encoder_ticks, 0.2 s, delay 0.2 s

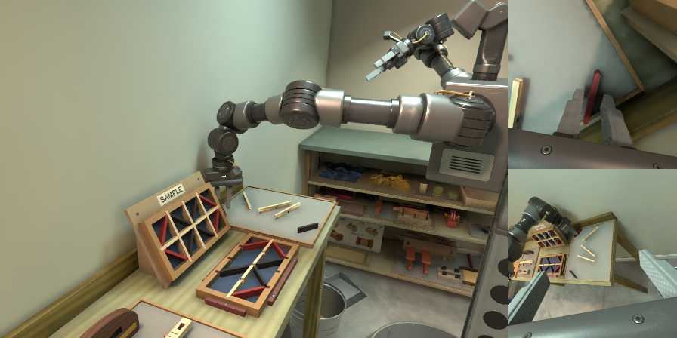R joints 127 43 -59 143 -73 11 14, 392 -108 452, 56 60 -58, 42 -80 -42, 110. L joints 96 25 -130 43 -68 30 74, 664 419 45, 0 1 -100, 62 78 0, 22. Torso joints 726. Camera 32 1214 509, 52 -79 -32, -83 -55 2
3496,2534,1374,3672,1212,2168,2207,110,3145,2329,574,2536,1279,2391,2888,22,726

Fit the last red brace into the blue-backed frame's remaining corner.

3496,2535,1375,3673,1212,2169,2207,110,3125,2326,577,2525,1292,2386,2889,22,726
